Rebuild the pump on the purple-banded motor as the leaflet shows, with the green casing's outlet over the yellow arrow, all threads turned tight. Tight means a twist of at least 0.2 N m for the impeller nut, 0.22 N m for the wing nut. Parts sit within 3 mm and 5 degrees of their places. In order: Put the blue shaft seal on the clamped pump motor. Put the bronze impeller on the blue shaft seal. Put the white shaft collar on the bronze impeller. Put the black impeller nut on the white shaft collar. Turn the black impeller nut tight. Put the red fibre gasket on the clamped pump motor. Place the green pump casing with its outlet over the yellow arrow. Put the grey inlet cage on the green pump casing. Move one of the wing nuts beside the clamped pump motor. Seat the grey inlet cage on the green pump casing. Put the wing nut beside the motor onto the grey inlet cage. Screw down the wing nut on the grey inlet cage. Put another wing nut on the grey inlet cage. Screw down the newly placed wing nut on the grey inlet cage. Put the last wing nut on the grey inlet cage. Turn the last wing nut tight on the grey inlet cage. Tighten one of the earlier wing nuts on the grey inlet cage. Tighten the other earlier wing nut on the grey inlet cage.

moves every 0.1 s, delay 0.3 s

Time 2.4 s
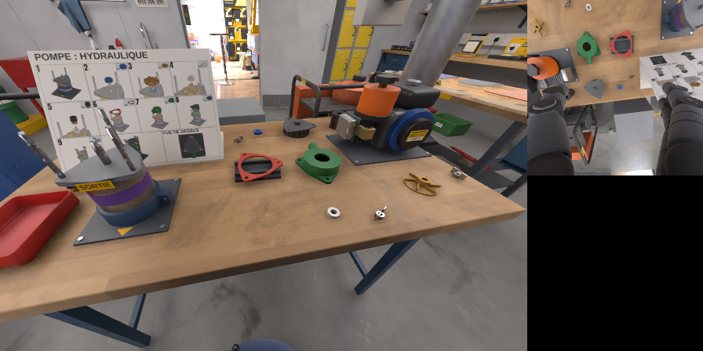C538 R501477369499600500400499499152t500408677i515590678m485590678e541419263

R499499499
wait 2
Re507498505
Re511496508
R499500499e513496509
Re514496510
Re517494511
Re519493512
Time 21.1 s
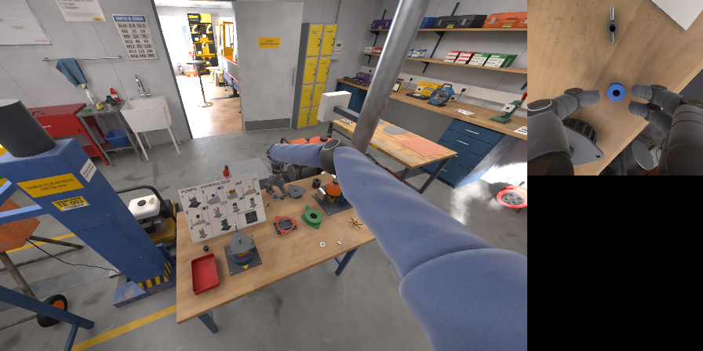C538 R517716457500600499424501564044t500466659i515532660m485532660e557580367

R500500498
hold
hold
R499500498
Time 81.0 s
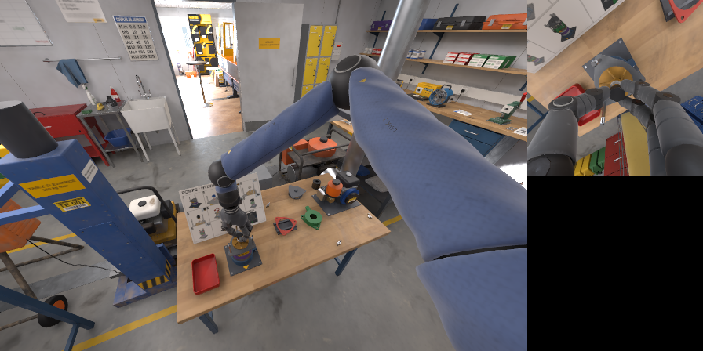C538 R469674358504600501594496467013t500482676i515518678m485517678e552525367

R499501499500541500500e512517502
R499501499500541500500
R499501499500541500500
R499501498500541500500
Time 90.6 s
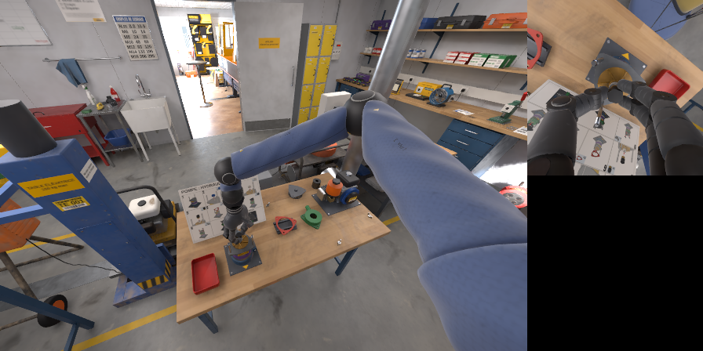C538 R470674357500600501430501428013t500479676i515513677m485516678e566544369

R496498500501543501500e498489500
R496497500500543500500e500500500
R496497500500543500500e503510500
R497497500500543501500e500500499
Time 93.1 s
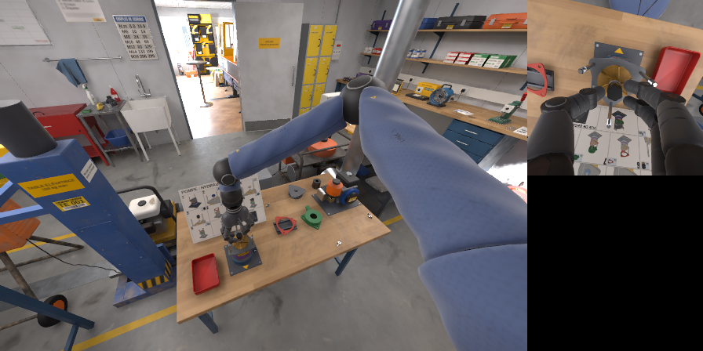C538 R470674358500600501416501446029t500472676i515522677m485525678e561535368

R499498499500458500500
R499500498500458500500m500505501e491486497
R499500498500458500500m500505501
R499498499500458499500m500502500
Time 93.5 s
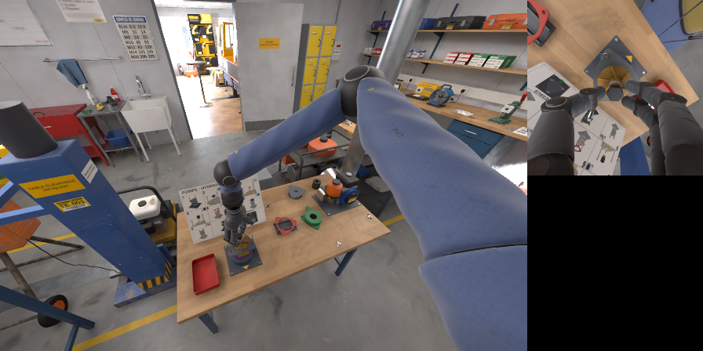C538 R470675358500600501464501407028t500473676i515526678m485521677e558529368

R499499499500458499500e490486497
R499499500500458500500
R499499500500458500500m500499500e490486496
R500499500500459500500
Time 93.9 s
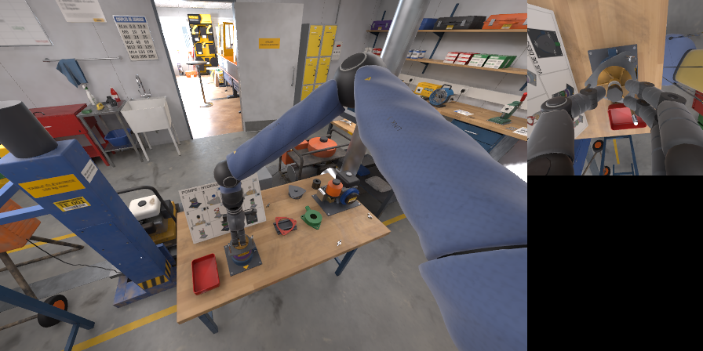C538 R470675357500600501527501404031t500473676i515526678m485526678e554522366

R499498499500458500500
R499499498500458500500e487486495
R500499500500458499500i500502500e490488496
R500499499500458500500e503503501
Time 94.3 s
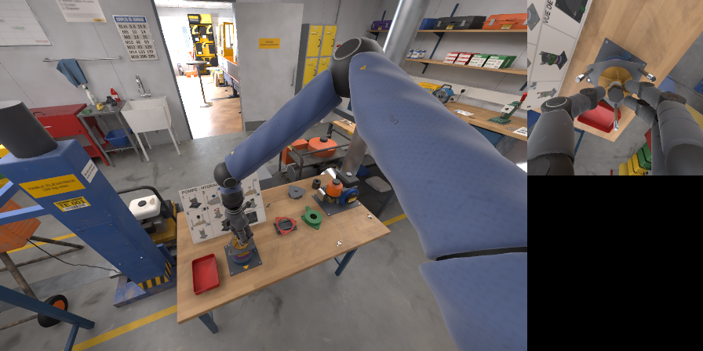C538 R470675357500600501579501438031t500473676i515526678m485526678e549516364

R499499499500458500500
R499499499500459500500e500501500
R499499499500458499500m500503501e506506503
R499499499499458500500
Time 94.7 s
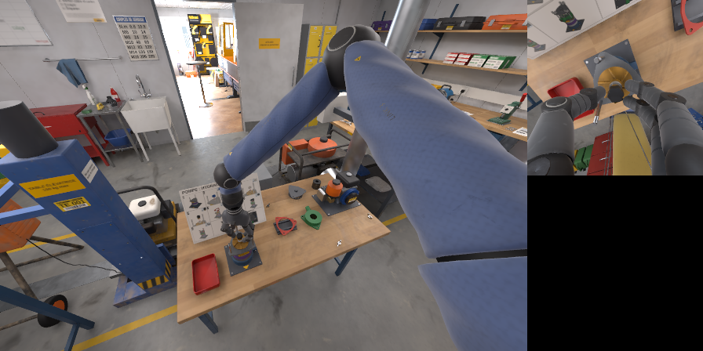C538 R470675357500600501600500498030t500473676i515525678m485525678e546512363

R500499499499458500500
R499499499500458499500e501503501
R498498499500461499500
R499499499500476500500
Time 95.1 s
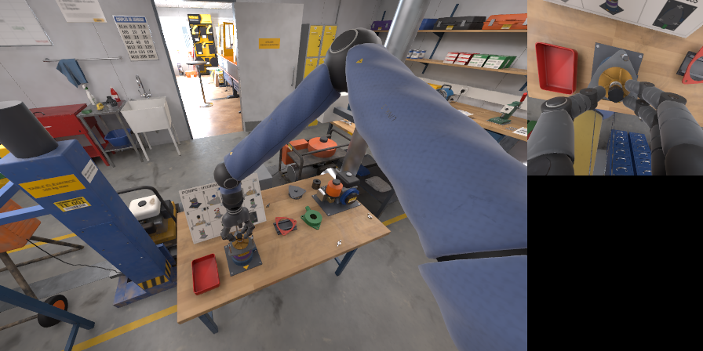C538 R470675357500600501582500557030t500473676i515526678m485525678e546512363

hold
R499499499500499500500
hold
hold
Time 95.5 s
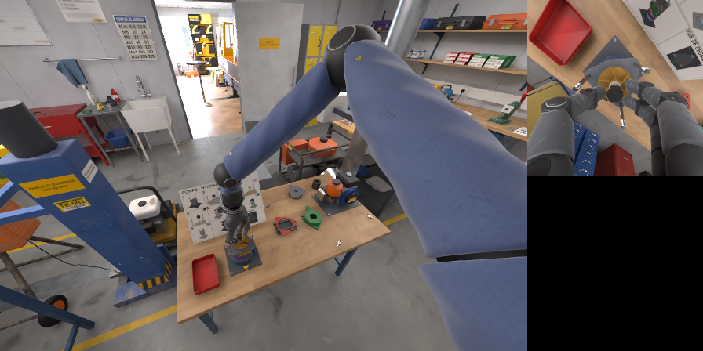C538 R470675357500600501542499591031t500473676i515526678m485526678e545511362

hold
hold
R498499499
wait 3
R499499498500492500500t500504500i500495500m500494500
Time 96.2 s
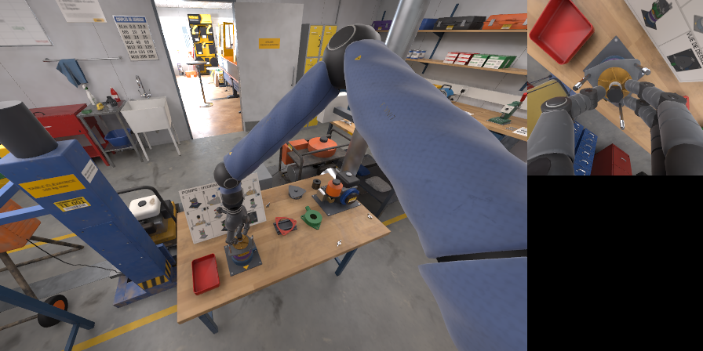C538 R470675357500600501541499591031t500473676i515526678m485526678e544511363

R499499498500486500500
R499499499500490500500t500504501i500495500m500494500
R499499499500496500500t500504501i500494500m500494500
Rt500505500i500495500m500494500
R499499499500503500500t500500499i500494500m500499500
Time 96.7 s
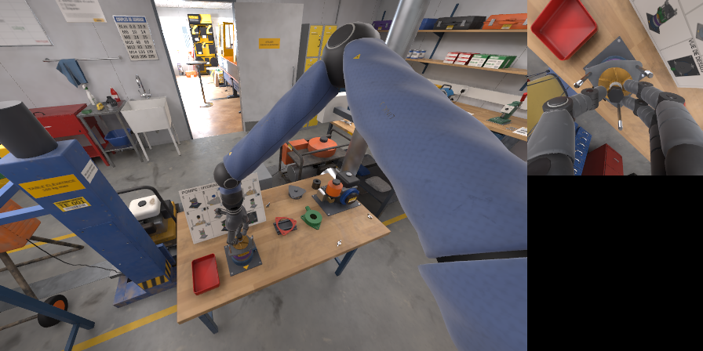C538 R469675357500600501532499595024t500475676i515522678m485522678e543510362

R499500499500519500500t500499499i500494500m500500499
R499500499501535500500t500503499i500499499m500496498
R499499499501541500500t500514496i500494497m500488496
R499499498500543500500t500523491i500487494m500481493e513517506
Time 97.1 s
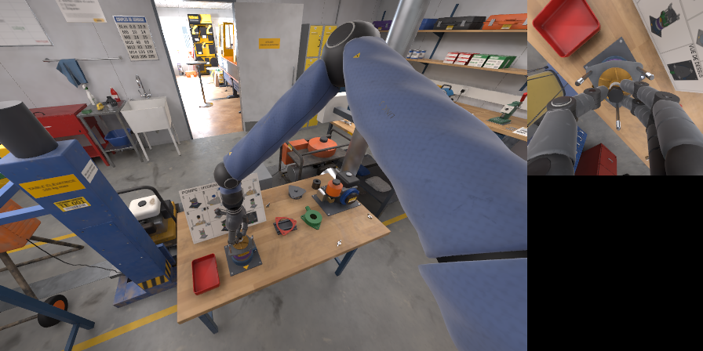C538 R469675357500600501530499595018t500477677i515517679m485519679e544510362

R499499499500544500500t500528487i500481491m500477490
R499499498500543500500
R499498498500543500500i500482492e511516504
R499498498501543500500
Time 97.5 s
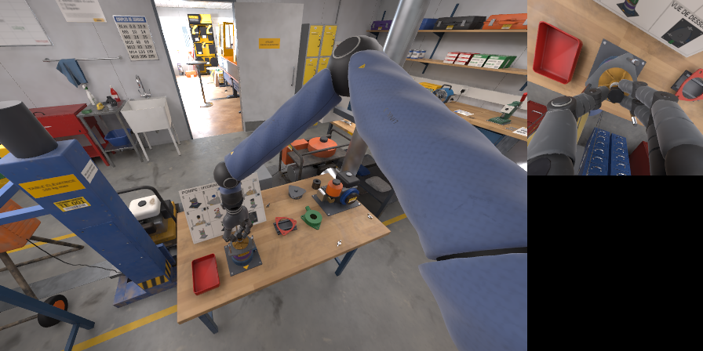C538 R469675357500600501577499564014t500480676i515515678m485518678e549516364

R499498497501543500500
R499498497500543500500
R498498497500543501500e510516503
R498498497501543500500
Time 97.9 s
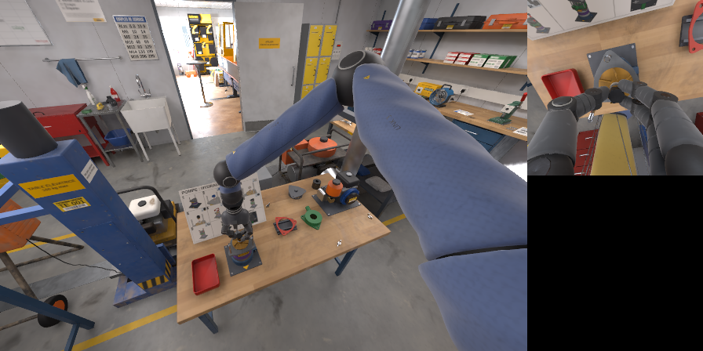C538 R470675357500600501600500503013t500480676i515514677m485518678e554523366

R497498496500543500500
R497498496500543501500
R497498496500543501500e509516502
R496498496500543500500e506514502
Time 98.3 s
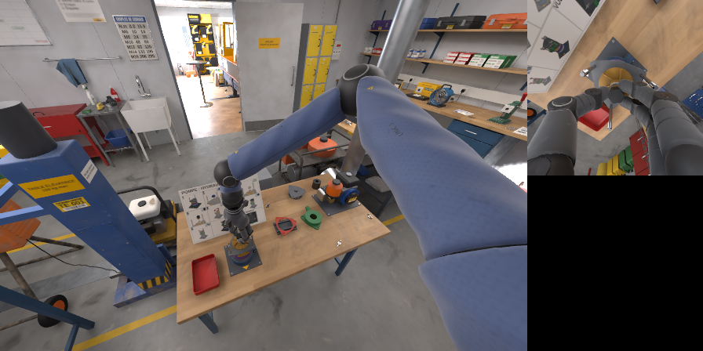C538 R470676358500600501581500442013t500480676i515514677m485517678e558530367

R496498496501543500500e504514501
R495498496501543500500e508515502
R495498497500542501500e506516501
R495498497500543501500
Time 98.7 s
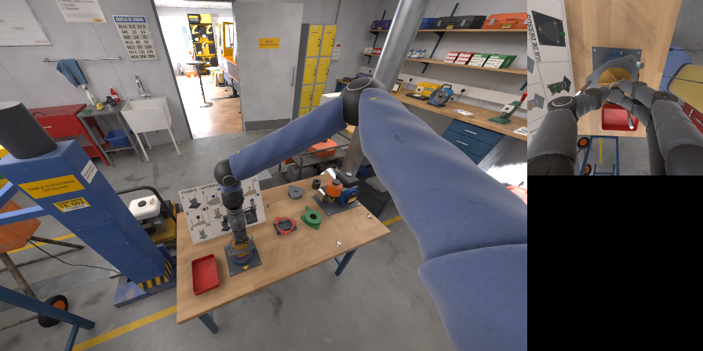C538 R470676357500600501529501404013t500480676i515514677m485517678e561537368

R495498497501543501500
R494498498501543501500
R494498498500543500500e505513501
R494498498500543501500e503512500
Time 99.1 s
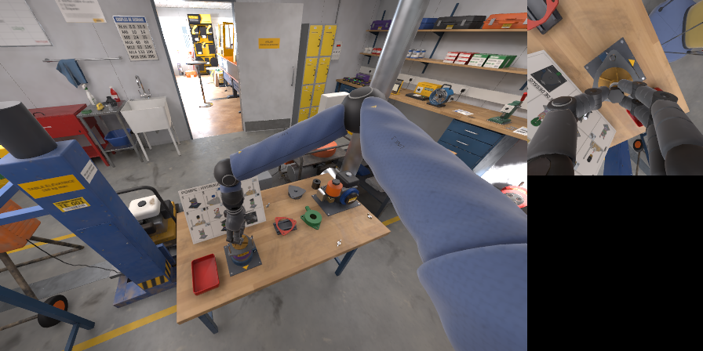C538 R470675357500600501465501406013t500480676i515513677m485517678e564543369

R494498499501543501500e504512500
R495498499500543501500e500496500
R495498500500543501500e497492499
R495498500501544500500e500504500
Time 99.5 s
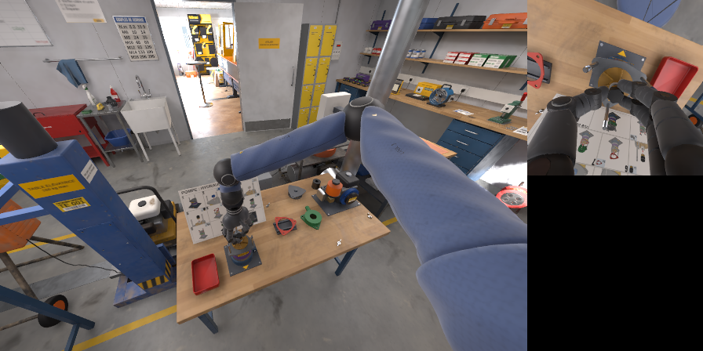C538 R470676357501600501415501447013t500479676i515513677m485516678e566549370

R495497500501544500500e503511500
R496498500500543501500e500493500
R496497500500543501500e500490500
R496498500501540501500e502501500
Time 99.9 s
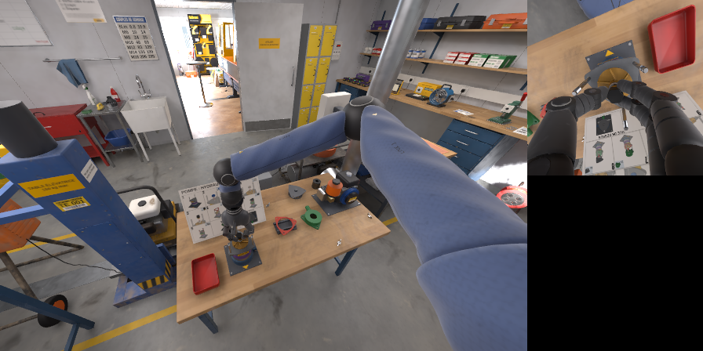C538 R470675357501600501400501510013t500479676i515512677m485516678e566548370

R497497500501525501500e503507499
hold
R497497500500501500500
hold
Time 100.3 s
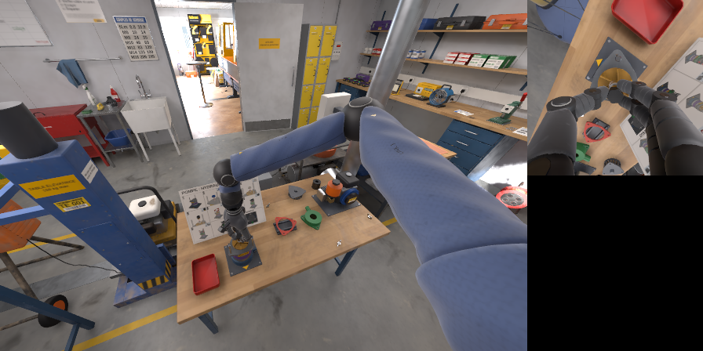C538 R470676357501600501426500567013t500479676i515512677m485516678e566548370

Rt500521491i500487494m500484493
R497498500501498500500t500507497i500496498m500494498
R497498500501495500500t500499500i500501500m500501500
R497498500500481500500t500498500i500502500m500502500
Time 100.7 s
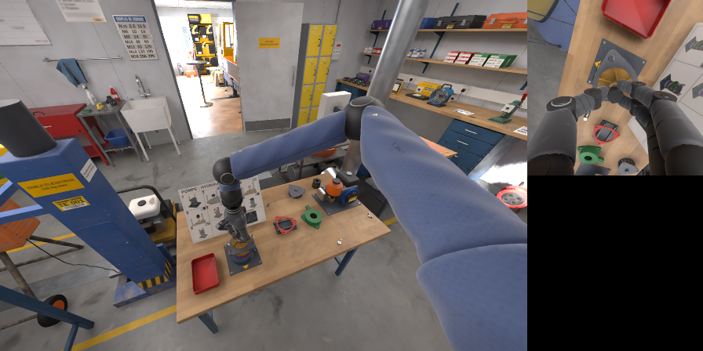C538 R470674357501600501432500573013t500479676i515512677m485516678e566548370

R498499499500465500500t500498500i500503500m500504500
R498499500500458500500t500497500i500504500m500504500e499487500
R499499500500457500500t500496500i500510501m500507500
R499499499500458500500t500496499i500509501e497487499
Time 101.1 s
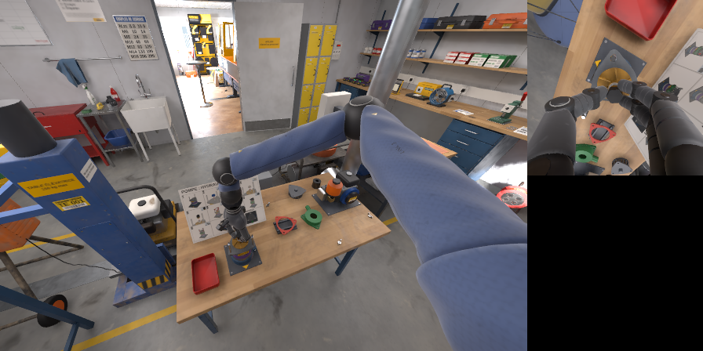C538 R469674357501600501423500564017t500476677i515514677m485518678e566547370

R499499498500458500500
R499498499500458500500t500501500i500503500e494486498
R499498499500458499500t500503500i500502500
R499499499500458499500
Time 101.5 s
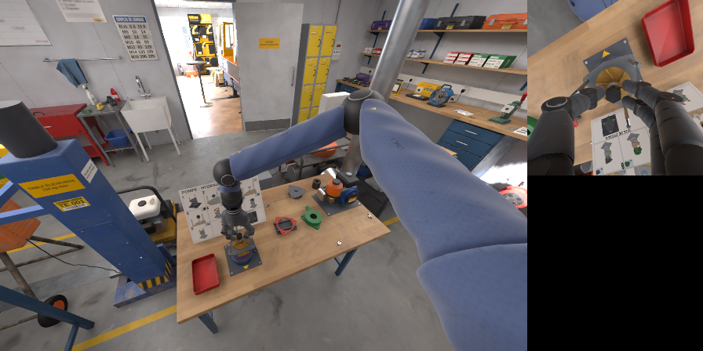C538 R469675357500600501400500506029t500471677i515522678m485524678e564542369

R499499499499458500500e494487498
R500500495499457500500
R499499496501458500500i500505501
R499499499501458499500i500502500e490486498
